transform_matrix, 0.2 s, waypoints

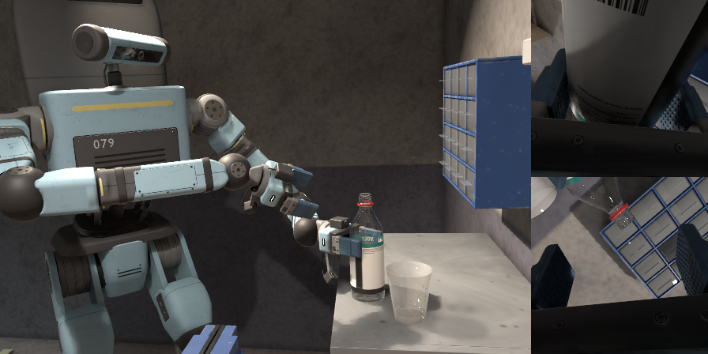R 621 221 1153, 30 87 -38, -72 47 50, 94. L 683 338 1029, 98 19 0, -19 98 0, 75. Camera 1451 -439 1376, -82 55 -17, 56 83 -6
right matrix: -0.618 -0.724 0.305 0.621 -0.120 0.471 0.874 0.221 -0.777 0.504 -0.378 1.153; gripper: 0.094
left matrix: 0.003 -0.187 0.982 0.683 0.002 0.982 0.187 0.338 -1.000 0.001 0.003 1.029; gripper: 0.075

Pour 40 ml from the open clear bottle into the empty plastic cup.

left matrix: 0.004 -0.187 0.982 0.684 0.004 0.982 0.187 0.338 -1.000 0.003 0.005 1.028; gripper: 0.094
